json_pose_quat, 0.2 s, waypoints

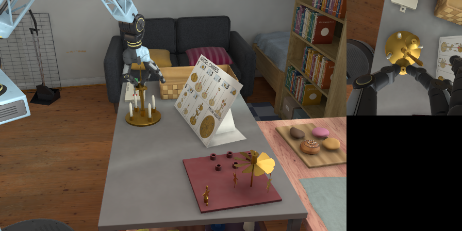R 680 -30 207, 13 13 -98, 92 -37 7, 10, tips 0 -20 176, 30 103 172, 0 13 178, -30 103 172. Camera -63 -1254 798, 53 70 -48, 79 -61 -2
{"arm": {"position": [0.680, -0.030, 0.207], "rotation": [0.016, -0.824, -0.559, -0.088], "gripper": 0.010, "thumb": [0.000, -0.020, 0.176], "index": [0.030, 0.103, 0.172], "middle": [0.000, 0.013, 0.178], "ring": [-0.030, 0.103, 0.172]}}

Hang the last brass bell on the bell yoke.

{"arm": {"position": [0.680, -0.030, 0.201], "rotation": [0.011, -0.824, -0.560, -0.085], "gripper": 0.000, "thumb": [0.000, -0.015, 0.174], "middle": [0.000, 0.007, 0.176]}}
